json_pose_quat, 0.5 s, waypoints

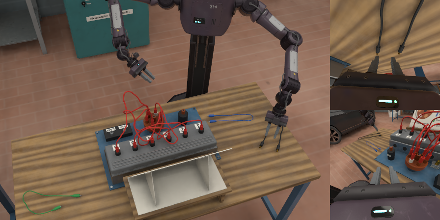R 389 -272 179, 38 81 -45, 90 -43 0, 23. L 614 402 67, 48 -14 -87, 27 96 -1, 34. Base. Camera 1816 -38 1590, -65 -7 -76, -12 99 1
{"right": {"position": [0.389, -0.272, 0.179], "rotation": [0.282, -0.720, -0.455, -0.442], "gripper": 0.023}, "left": {"position": [0.614, 0.402, 0.067], "rotation": [0.255, 0.132, 0.957, -0.038], "gripper": 0.034}, "base": [0.000, 0.000, 0.000]}

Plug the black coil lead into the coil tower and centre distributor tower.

{"right": {"position": [0.388, -0.273, 0.179], "rotation": [0.285, -0.717, -0.455, -0.444]}, "left": {"position": [0.623, 0.401, 0.070], "rotation": [0.255, 0.131, 0.957, -0.036]}}
